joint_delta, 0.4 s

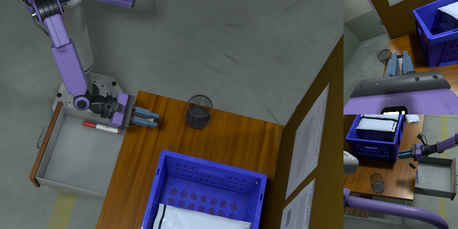R joints 10 -49 45 99 107 56 44, 424 437 1033, -9 94 -32, 99 5 -14, 15. Camera 1016 583 2430, -41 -6 -91, -24 97 4

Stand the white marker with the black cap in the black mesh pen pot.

R472432538451640592437485
